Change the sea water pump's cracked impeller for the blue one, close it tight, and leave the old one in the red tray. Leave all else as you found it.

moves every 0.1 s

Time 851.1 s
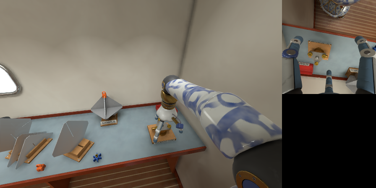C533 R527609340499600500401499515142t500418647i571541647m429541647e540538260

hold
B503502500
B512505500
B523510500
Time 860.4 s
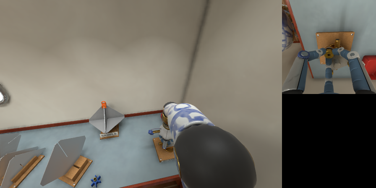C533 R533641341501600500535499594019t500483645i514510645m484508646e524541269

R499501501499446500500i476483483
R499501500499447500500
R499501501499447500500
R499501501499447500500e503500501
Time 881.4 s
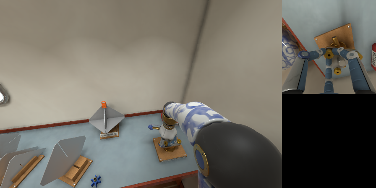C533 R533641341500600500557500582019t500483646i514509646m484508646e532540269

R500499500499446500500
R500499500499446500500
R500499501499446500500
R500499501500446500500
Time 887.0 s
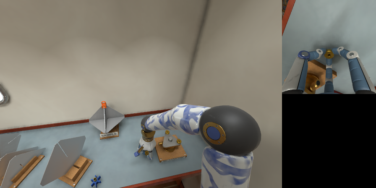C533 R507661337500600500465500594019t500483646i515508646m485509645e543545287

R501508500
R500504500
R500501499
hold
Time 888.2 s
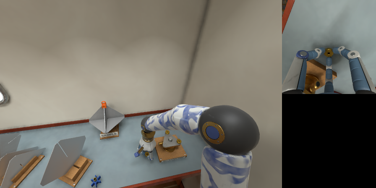C533 R508660337500600500464500593026t500479646i518510647m482511646e543545287

R500482501500503500500i506504500m495503500
R500477501500513500500
R501473500500525500500
R501471500500539500500
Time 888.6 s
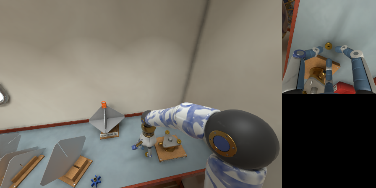C533 R508649337500600500491500600038t500473646i523514647m477513646e542542279

R501469501500549500500t500500501
R503469502500552500500
R506470505500553500500
R511473509500553500500
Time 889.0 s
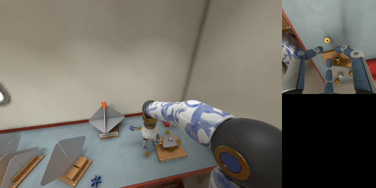C533 R510636339500600500565500576038t500473647i524514647m477513646e540540271

R516478512500553500500
R521485515500553500500
R524491517500553500500
R525496519500553500500
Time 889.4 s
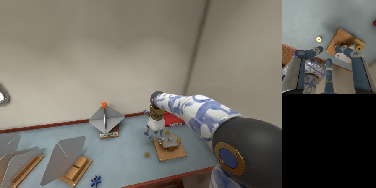C533 R519630346499600500600501506038t500473647i524514647m477513646e540540272

R526498519500553499500
R526500519501553499500
R526500518501553499500
R526501518501553500500e507505513
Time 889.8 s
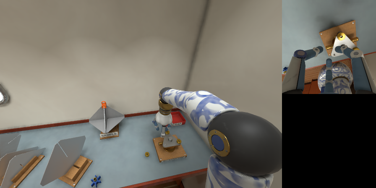C533 R530629354500600500573500432038t500473647i524514647m477513646e542541277

R524501518501550500500
R518502513500538500500
R510503508500525499500
R508504505501519499500
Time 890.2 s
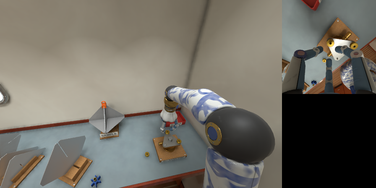C533 R537631359500600500529500404038t500473647i524514647m477513646e544543282

R508504505501517500500e492501504
R507503505500517500500e478502505
R505505503500517499500e466504506
R502508501500518499500e460506505
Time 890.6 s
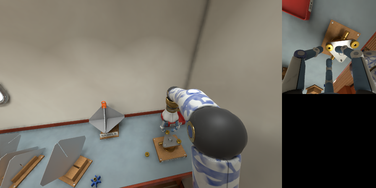C533 R540633361500600500503500400038t500473647i524514647m477513646e535544284

R502509500500518499500e459508506
R502506500501513499500e469507504
Re486504501
hold
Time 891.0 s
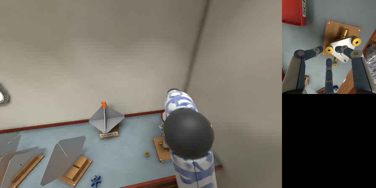C533 R540635361500600500488500401038t500473647i524514647m477513646e523547286

R500500500500500500500
Rt500501500i499499500
R500503500t500506500i495497500m504498501
R501509500
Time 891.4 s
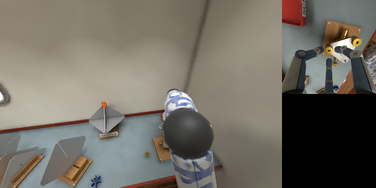C533 R540636361500600500488500401035t500475647i522513647m478513647e523547286

R501512500t500506500i495497500m504497500
R500510500t500506500i495497500m505497500
R500507499t500506500i495497500m505497500
R500505499t500503500i495497500m505497500
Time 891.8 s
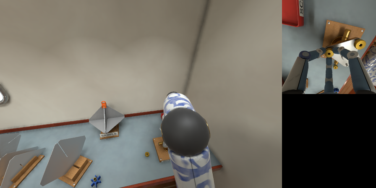C533 R540640361500600500488500401023t500482648i517510647m483510647e522548287

Rt500503499i498499499m502499499e495502502
Rt500512494i487493493m513493493
Rt500521489i477487485m523487485
Rt500525485i471483479m528483479
Rm528483480
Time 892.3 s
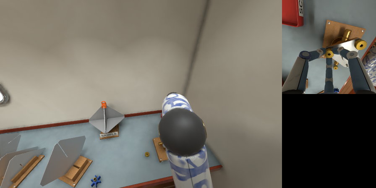C533 R540641361500600500488500401019t500483647i516509646m485509646e521548288

Rt500524486
R500500499500486500500
R500500499499464500500m527483481e504499500
R500500499499450500500
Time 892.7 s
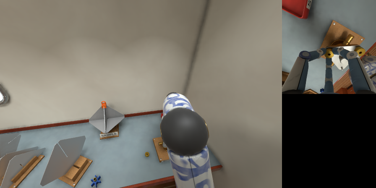C533 R540641361500600500513500401019t500483646i515509646m484508646e522548288

R500500500499446500500
R500500500499446500500
R500500500499446500500
R500500499500446500500
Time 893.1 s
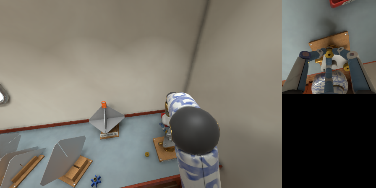C533 R540641361500600500581500441019t500484646i515510646m484508646e526547287

R500500499500446500500
R500500500499446500500
R500500500499446500500i473481480m528485480
R500500500499447500500
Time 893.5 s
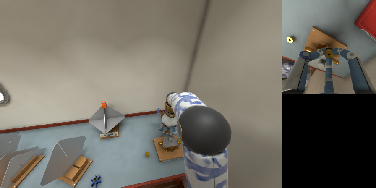C533 R540641361500600500596500529019t500484646i515510646m484509646e531546287

R500501500499447500500
R500501501499446500500
R500500501499446500500
R500500501499446500500
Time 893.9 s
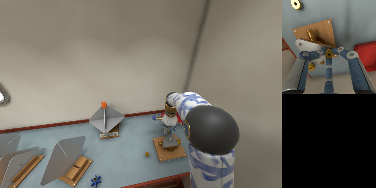C533 R540641361501600500544500590019t500484646i515509646m484509646e534546287

R500501501500446501500
R500501501500447501500
R499500501499447500500
R499501501499446500500
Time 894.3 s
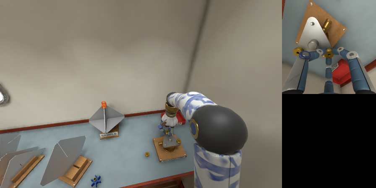C533 R540641361500600500465500594019t500483646i515509646m484508646e538545287

R499501501500446500500
R499501501500446500500i474482481
R499501501499446500500
R499501501499446500500
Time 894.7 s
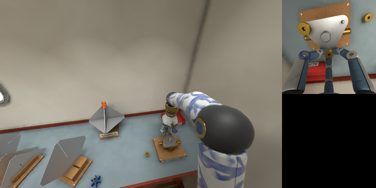C533 R540641361500600500408500538019t500483646i515509646m485508646e541545287

R498501501500446500500
R498501501500446500500
R498501500500446500500
R498501500499446500500m527486481
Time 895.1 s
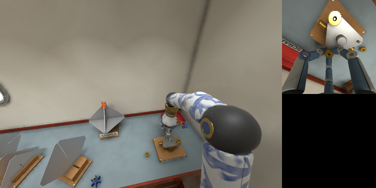C533 R540641361500600500409501459019t500483647i515508646m485508646e544545287

R499501501499446500500
R499501500499446501500
R498501500500447501500
R498501500500455500500e502500500
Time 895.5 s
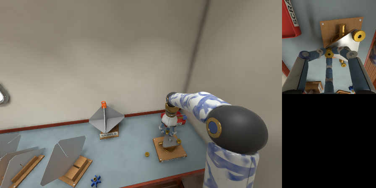C533 R540641361500600500466500406019t500483646i516508646m486509646e547546287

R498501500500468500500
R499501500500476500500i472483480m526484482
R499501500499478500500e510502502
R498502500499478500500e528506504
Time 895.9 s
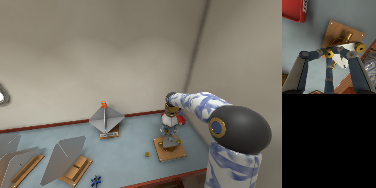C533 R540641361501600500504500400019t500483646i516508646m486509645e549546287

R498501500500485501500e531507503
R498501500500494501500
R498501500
hold
Rt500523488i473484481m524484484
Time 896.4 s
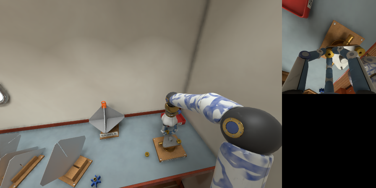C533 R540640361501600500514500401019t500483646i516508646m486509646e557547288

R498500500t500511495i486491493m512492494
Rt500499500i500500501m501500500
R498497500500505501500i501500500m499500500
R499495500500513501500t500499499i501500499m499501499
R499495500500527500500t500499500i500500499m498501500
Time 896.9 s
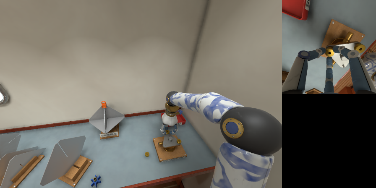C533 R540639361500600500500500400024t500481646i520509647m484510646e556547287

R500497500500541500500t500497500i501501499m497501500
R500499500501549500500t500494500i502503499m495502500
R500500500501551500500m496502500
R500500500500551500500t500497500m497501500
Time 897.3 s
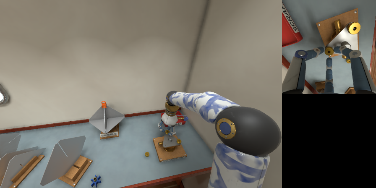C533 R540639361500600501440500420032t500476646i521511646m480512646e553546286

R501500500500551500500
R500500500500551500500
R500500500500552500500
R500500500500551500500
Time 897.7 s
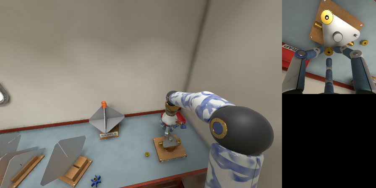C533 R540639361500600500400500495034t500475646i522512646m479512646e549545286

R500499500501552500500
R500499500501552500500
R501500500500551500500
R501500500500551500500
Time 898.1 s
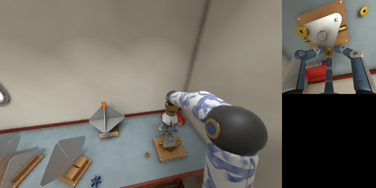C533 R540639361500600500426500567034t500475646i522512646m479512646e546545286

R500500500500551500500
R500500500501552500500
R500500500501551500500
R500499499500551500500
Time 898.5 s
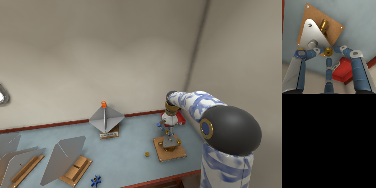C533 R540639361500600500484500599034t500475646i522512646m479512646e543545286

R500500500500552500500
R500500500501552500500
R500500500501551500500
R500500500501551500500
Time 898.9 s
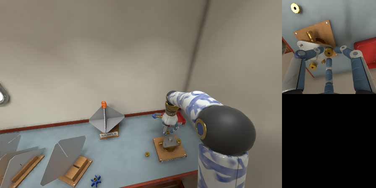C533 R540639361500600500566500575034t500475646i522512646m479512646e541545286

R500500500501551500500
R500499499501551500500
R500499500500551500500
R500500500500551500500
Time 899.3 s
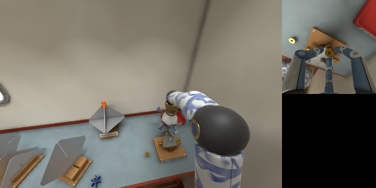C533 R540639361500600500600500506034t500475646i522512646m479512646e538545286

R500500500501551500500
R501500499501552500500
R500500500501552500500
R500500500500551500500
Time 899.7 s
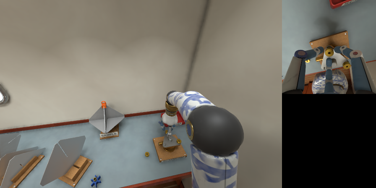C533 R540639361500600500575500434034t500475646i522512646m479512646e535545286

R500499500500551500500
R500499500501551500500
R500500500501551500500
R501501499500543500500e485502502
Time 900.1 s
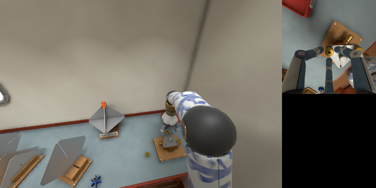C533 R540639361500600500509500400034t500475646i522512646m479512646e532545286

R501503499500530500500e470506504
R500501500500516499500e471507503
hold
R501499500500501500500
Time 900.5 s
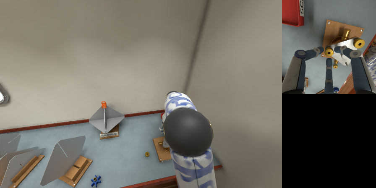C533 R540639361500600500488500401034t500475646i522512646m479512646e523547287

R501500500
hold
R500502500t500505500i496498500m503498500
R500505500
R500505500t500505500m503498500
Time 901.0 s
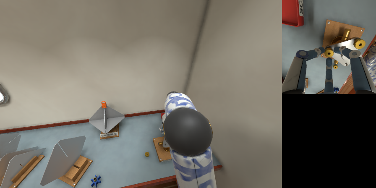C533 R540640361500600500487500401028t500479646i520511646m481511646e523548287

Rt500505500i496498500m503498500
Rt500502500i496498500m503498500
Rt500499500i499499500m503498500
Rt500506498i494497498m505497498
Rt500515493i484491491m516491491
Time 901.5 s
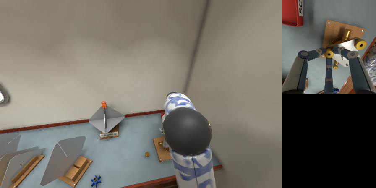C533 R540641361500600500487500401022t500481647i517510647m484509646e523548288

R500500500500486500500t500522489i475486484m524487485
R500500500500464500500t500517492i480488488m519489489
R500499500500450500500t500516492
R500499500499446500500t500518491i478487486m521488487
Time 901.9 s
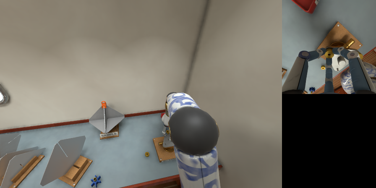C533 R540641361500600500542500409020t500483646i516509646m485509646e526547287

R500500500499446500500t500520489i476485483m523486484
R500500500500447500500t500522487i474484481m526485481
R500499500500447500500
R500499500499446500500t500522488m526485482
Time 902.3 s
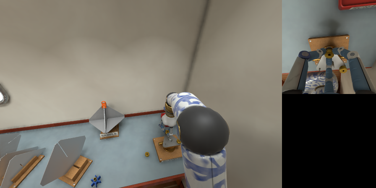C533 R540641361500600500595500469019t500484646i516510646m485509646e530546287

R500499500499446500500
R500499500500446500500
R500500500500446500500
R500500501499446500500
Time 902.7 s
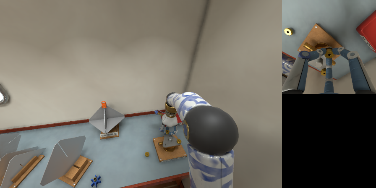C533 R540641361500600501592499539019t500484646i515510646m485509646e534545287

R500499501499446500500
R500499501499446500500
R500500501499446500500
R499500501499446500500
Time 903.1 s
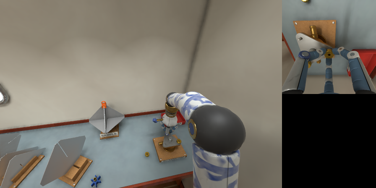C533 R540641361500600500525500597019t500483646i515509645m484509646e537545287

R499499501500446500500
R499500501500447501500
R499500501499446500500i475483482
R499500501499446500500
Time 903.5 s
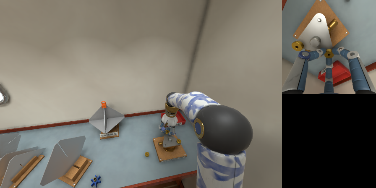C533 R540641361501600500446500584019t500483646i515509645m485508646e540545287

R499500501499446500500e503500500
R499500501500446500500
R498500500500446500500
R499500500499447501500
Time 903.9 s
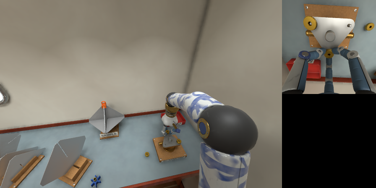C533 R540641361500600500404500528019t500483646i516508645m485509645e542545287

R498500500499447500500
R498500500500446500500
R498500500499446500500
R499500500499446500500t500523487i473486482m524485482
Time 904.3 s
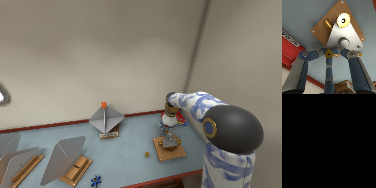C533 R540641361501600500419500441019t500483646i517507646m486509645e545545287

R499500500499446501500
R499500500500446501500
R499500500500454500500
R499500500500466500500
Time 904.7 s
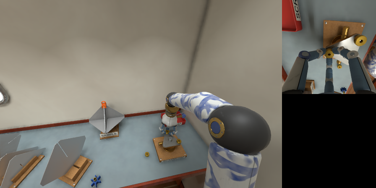C533 R540641361500600500479500402019t500483646i517508646m486509645e549546287

R499500500499473500500
R498501500499475500500e514503502
R498501500500479500500e528506503
R499500500500488501500m523483483
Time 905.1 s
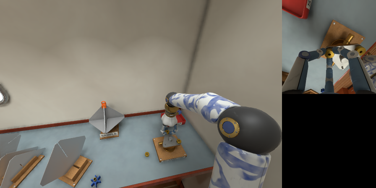C533 R540641361501600500511500401019t500483646i517508646m486509645e555547288

hold
hold
R499499500t500515493i481490489m516488490
R499498500500502500500t500504498i495497498m504497498
R499495500500508500500t500499500i501500500m499500500
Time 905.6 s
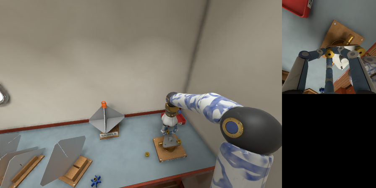C533 R540640361500600500513500401020t500483646i518509646m486510646e557547288

R499493500500518500500t500499500i501500500m499500500
R499494500500533500500t500498499i500501499m498500499
R500498500500545500500i500501499m498501499
R501500500501550500500t500496500i503502500m497502500
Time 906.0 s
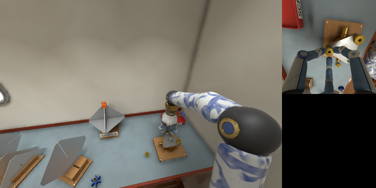C533 R540639361500600500468500405024t500480646i519510646m484510645e554546287

R500500500501551500500t500496500i502502500
R500500500500551500500t500496501m497502501
R500500500500552500500m497501501
R501500500500552500500m497501501
